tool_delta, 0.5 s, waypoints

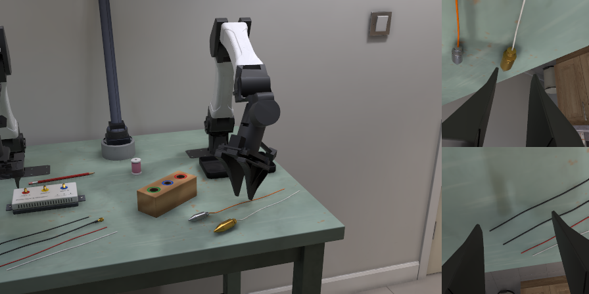R -473 476 1009, 1 100 5, 95 -3 31, 75. L 56 522 1072, -29 85 -45, 76 -8 -64, 36. Camera 590, 0 36 93, 100 0 0

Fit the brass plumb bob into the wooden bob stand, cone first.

L499501511503493512500
